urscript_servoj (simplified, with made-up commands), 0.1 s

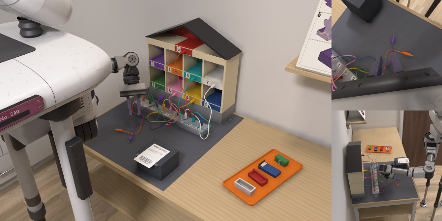R joints -76 88 92 96 60 101 109, 627 158 85, -37 -43 -82, -75 66 0, 26. Torso joints 614. Base. Camera -218 -740 865, 64 55 -53, 64 -77 -2
servoj([-1.3315, 1.5299, 1.5981, 1.6729, 1.0461, 1.7590, 1.8973])
rq_move(196)
set_torso([0.614])
set_base([0.000, 0.000, 0.0000])

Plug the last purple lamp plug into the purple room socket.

servoj([-1.3200, 1.5762, 1.6621, 1.7096, 1.0564, 1.7611, 2.0466])
set_base([0.000, 0.000, -0.0001])
